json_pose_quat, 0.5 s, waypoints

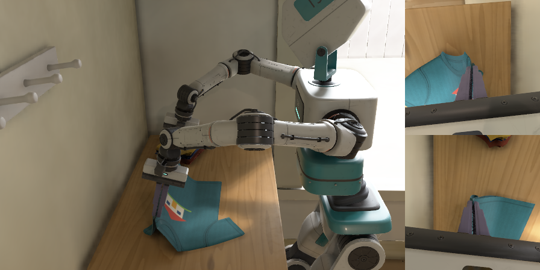R 592 -161 125, 25 0 -97, -97 0 -25, 4. L 593 226 126, 26 0 -97, 97 0 26, 4. Base. Camera 329 1361 887, 9 -91 -40, -100 -8 -4
{"right": {"position": [0.592, -0.161, 0.125], "rotation": [0.088, -0.703, 0.700, -0.089], "gripper": 0.004}, "left": {"position": [0.593, 0.226, 0.126], "rotation": [0.093, 0.702, 0.700, 0.091], "gripper": 0.004}, "base": [0.000, 0.000, 0.000]}

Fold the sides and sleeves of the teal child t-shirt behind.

{"right": {"position": [0.594, -0.162, 0.139], "rotation": [0.087, -0.703, 0.700, -0.089]}, "left": {"position": [0.595, 0.226, 0.140], "rotation": [0.100, 0.701, 0.699, 0.099]}, "base": [-0.001, 0.000, 0.000]}
